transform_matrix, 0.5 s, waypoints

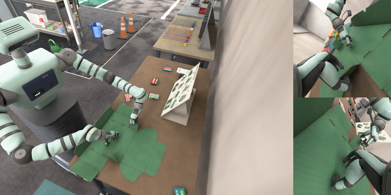R 567 17 802, 26 -8 -96, 32 95 1, 26, tips 16 13 90, 13 66 91, 5 37 62. L 627 175 845, 13 -17 -98, -11 98 -19, 14, tips 14 -16 90, 15 -49 92, 5 -36 62. Base. Camera 942 -302 1695, -31 62 -72, 88 48 4
right matrix: -0.911 0.319 0.262 0.567 0.310 0.948 -0.076 0.017 -0.272 0.012 -0.962 0.802; gripper: 0.026; thumb: 0.016 0.013 0.090; index: 0.013 0.066 0.091; middle: 0.005 0.037 0.062
left matrix: -0.986 -0.106 0.127 0.627 -0.127 0.976 -0.175 0.175 -0.105 -0.188 -0.976 0.845; gripper: 0.014; thumb: 0.014 -0.016 0.090; index: 0.015 -0.049 0.092; middle: 0.005 -0.036 0.062
base: 0.000 0.000 0.000

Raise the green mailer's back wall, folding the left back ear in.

right matrix: -0.912 0.319 0.258 0.566 0.307 0.948 -0.085 0.016 -0.272 0.002 -0.962 0.793; gripper: 0.025; thumb: 0.018 0.012 0.090; index: 0.014 0.064 0.093
left matrix: -0.986 -0.106 0.127 0.634 -0.127 0.977 -0.174 0.149 -0.105 -0.187 -0.977 0.847; gripper: 0.004; thumb: 0.014 -0.025 0.088; index: 0.017 -0.039 0.087; middle: 0.005 -0.036 0.061
